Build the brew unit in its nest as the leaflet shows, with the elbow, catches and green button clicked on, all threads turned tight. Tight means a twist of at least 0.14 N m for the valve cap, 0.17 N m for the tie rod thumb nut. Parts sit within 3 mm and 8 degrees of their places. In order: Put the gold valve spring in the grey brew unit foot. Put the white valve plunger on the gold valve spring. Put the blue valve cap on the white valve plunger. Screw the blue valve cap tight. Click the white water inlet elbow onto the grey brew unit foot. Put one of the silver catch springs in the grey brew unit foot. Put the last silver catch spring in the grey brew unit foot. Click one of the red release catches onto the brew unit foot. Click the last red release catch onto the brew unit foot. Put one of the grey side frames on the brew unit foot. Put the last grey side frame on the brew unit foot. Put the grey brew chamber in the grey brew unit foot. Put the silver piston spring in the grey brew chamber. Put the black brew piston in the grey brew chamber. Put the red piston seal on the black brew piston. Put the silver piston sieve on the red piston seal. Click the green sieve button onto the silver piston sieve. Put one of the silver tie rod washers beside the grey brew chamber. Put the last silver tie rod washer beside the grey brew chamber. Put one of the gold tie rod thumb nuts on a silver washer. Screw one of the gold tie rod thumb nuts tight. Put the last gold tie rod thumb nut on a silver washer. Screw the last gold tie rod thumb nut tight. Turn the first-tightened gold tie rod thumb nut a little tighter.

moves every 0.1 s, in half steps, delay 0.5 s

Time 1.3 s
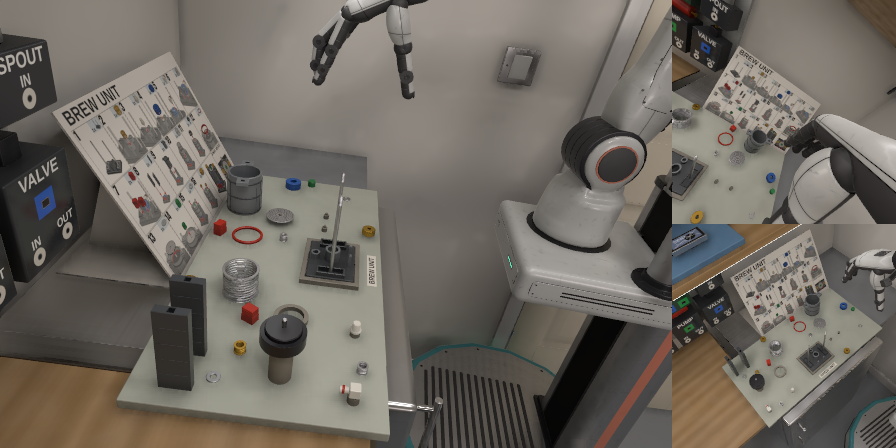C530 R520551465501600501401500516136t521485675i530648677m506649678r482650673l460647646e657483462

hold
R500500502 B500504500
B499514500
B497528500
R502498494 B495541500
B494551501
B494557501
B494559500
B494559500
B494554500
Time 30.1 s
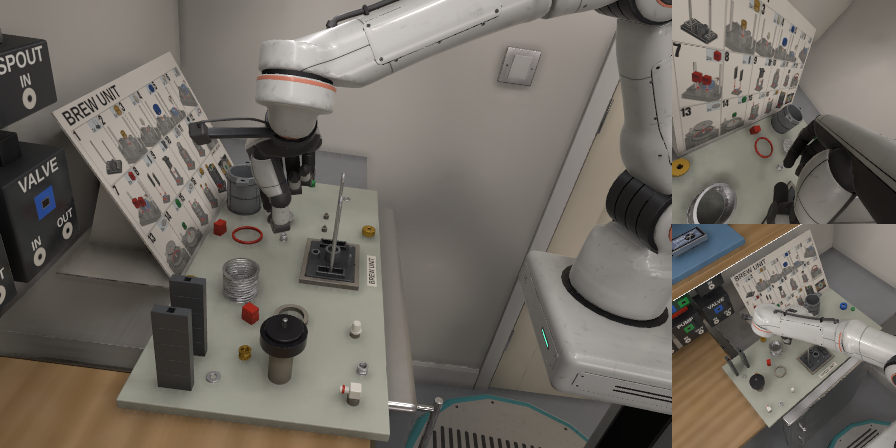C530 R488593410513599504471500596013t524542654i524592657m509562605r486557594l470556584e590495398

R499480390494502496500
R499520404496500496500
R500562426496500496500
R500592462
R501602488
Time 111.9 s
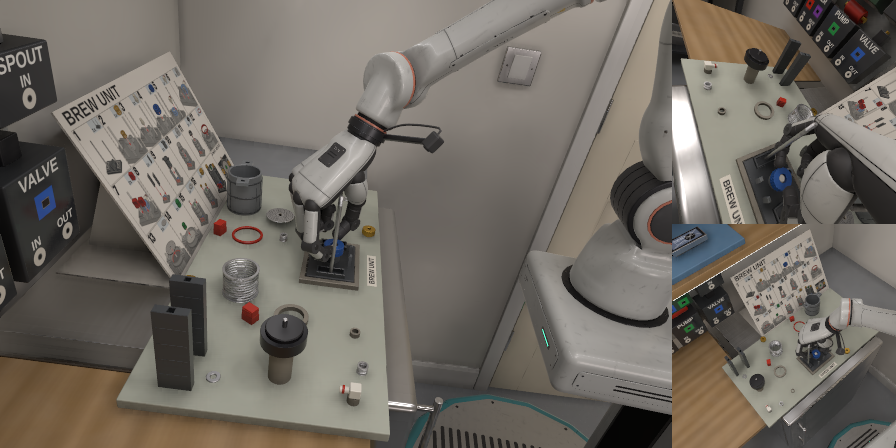C530 R513611417514599508416516447007t509545656i539583657m509564599r486559588l469558579e613484415

Rt508506497i496494497
Rt504499500i498501500
Rt502496500i499504500
Ri500505500
Rt496497500i503503500
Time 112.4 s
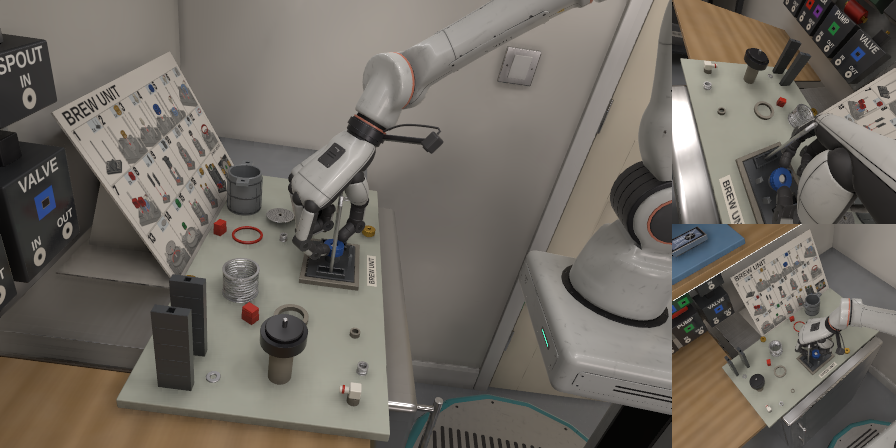C530 R513611417514599508417516447014t519541655i528587657m509564599r486559588l469558579e613484415

Rt490500500i510500500
Rt485504500i515496500
Rt485506500i514494500
Rt492507499i507493499
Rt499507499i500493499
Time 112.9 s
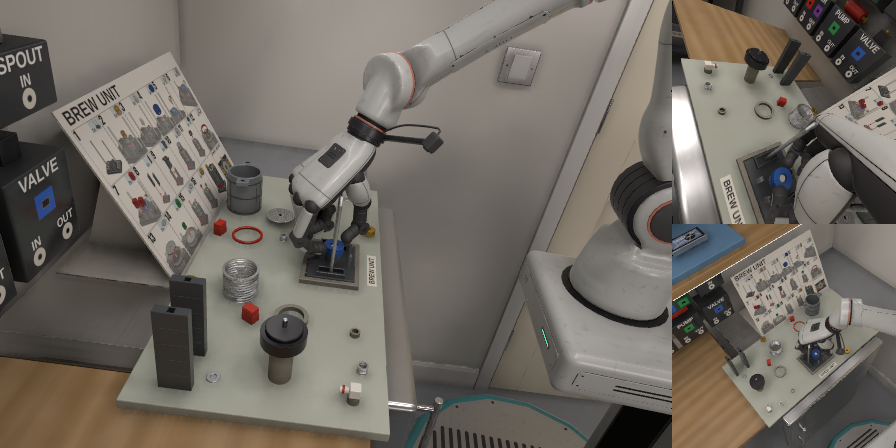C530 R514611417514599508417516447020t524537655i525592657m509564599r486559588l469558579e613484415

Rt505509499i496492498
Rt506508499i495492498
Rt506505499i496495498
Rt507504499i495496498
Rt508503498i494497497
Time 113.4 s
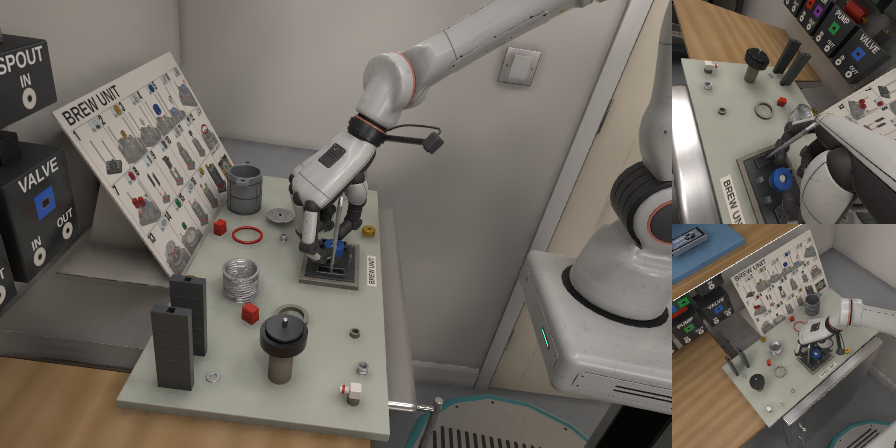C530 R513611417514599508417516447010t506543655i542585657m509564599r486559588l469558579e613484415

Rt509503498i493497497
Rt510504497i493497497
Rt511504497i493496497
Rt511505497i494495497
Rt509506497i495495497
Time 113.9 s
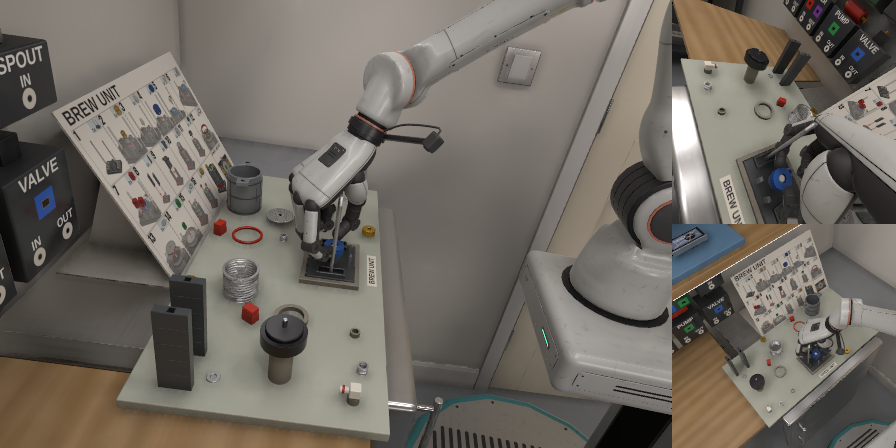C530 R513611417514599508416516447008t509544656i539583657m509564599r486559588l469558579e613484415

Ri497494498
Rt502498500i498502500
Rt501496500i499505500
Rt499496500i502505500
Rt493497500i507502500
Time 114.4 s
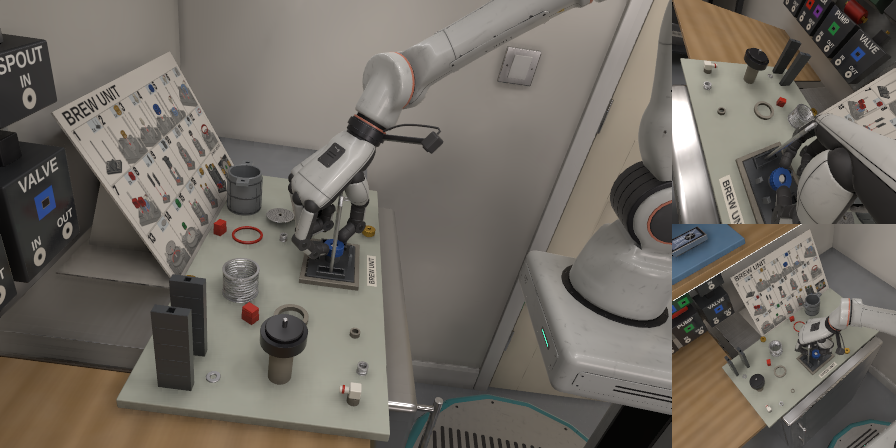C530 R513611417514599508417516447014t521540655i528587657m509564599r486559588l469558579e613484415

Rt487502500i513498500
Rt484506500i515494500
Rt488507500i510493500
Rt496507499i503493499
Rt503508499i497492498
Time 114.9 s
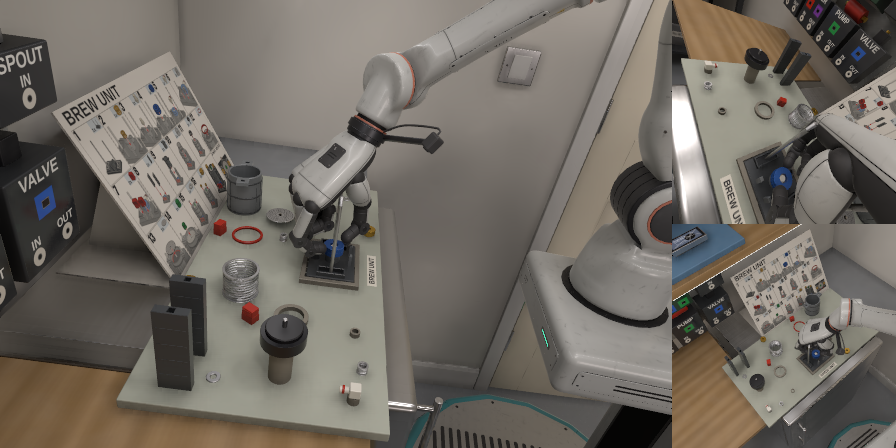C530 R514611417514599508417516447020t523537655i526592657m509564599r486559588l469558579e613484415

Rt506509499i495492498
Rt506505499
Rt507504499i496496498
Rt508503498i495497497
Rt509503498i494497497
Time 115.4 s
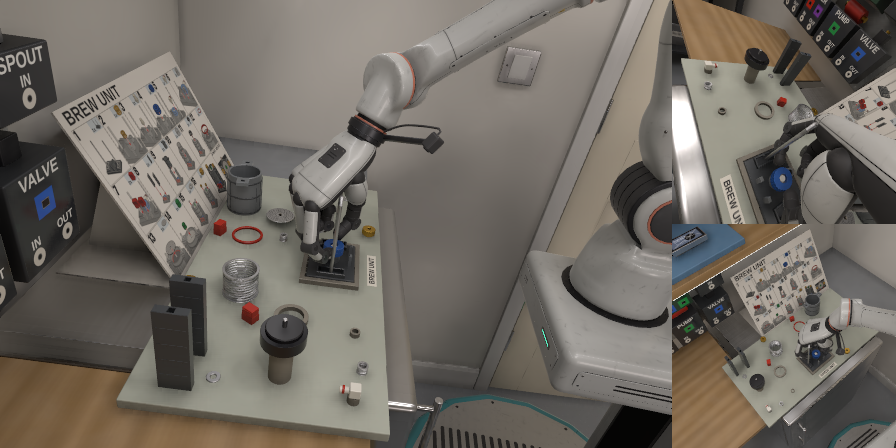C530 R513611417514599508417516447008t506544655i542584656m509564599r486559588l469558579e613484415

Rt510503497i493497497
Rt510504497i492497497
Rt510505497i492496497
Rt510506498i494495498
Ri496495498
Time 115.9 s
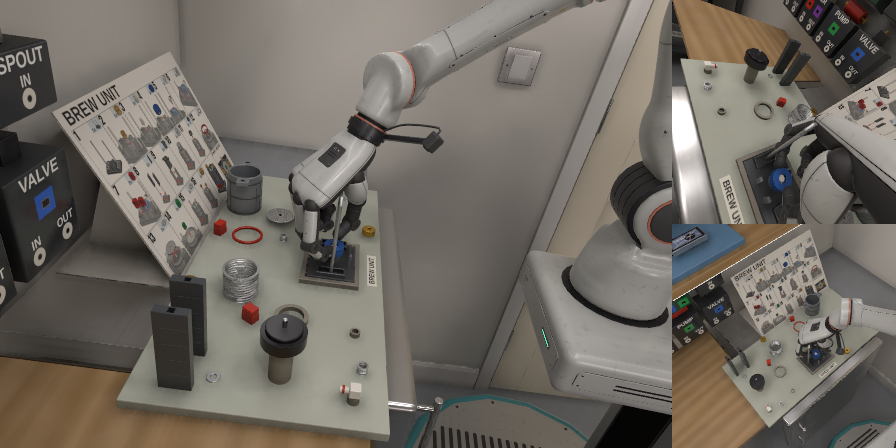C530 R513611417514599508417516447008t510544656i538583657m509564599r486559588l469558579e613484415

Rt503499499i498501500
Rt501496499i499504500
Ri500505500
Rt496497500i505503500
Rt489500500i511499500
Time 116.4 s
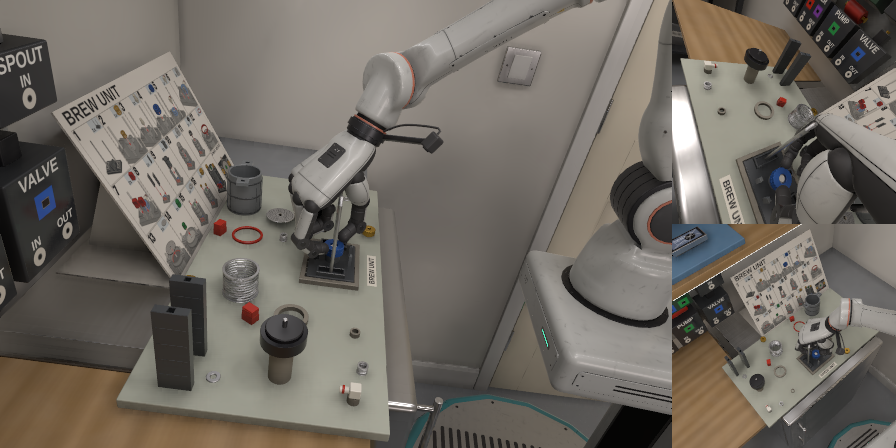C530 R513611417514599508417516447014t522540656i526587657m509564599r486559588l469558579e613484415

Rt484504500i515495500
Rt486506500i513494500
Rt493507500i506494499
Rt501508500i499493499
Rt505509499i495491498
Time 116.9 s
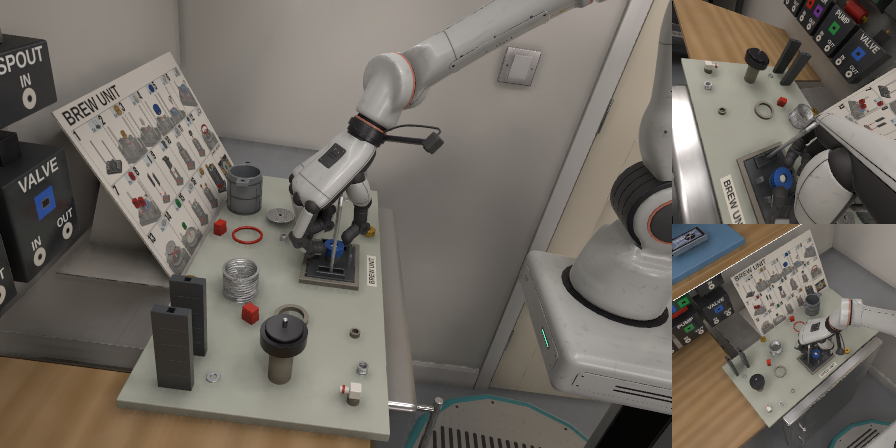C530 R514611417514599508417516447020t521537655i528592657m509564599r486559588l469558579e613484415

Rt507506499i495493498
hold
Rt507504498i495496497
Rt508504498i494497498
Rt509503498i493497498
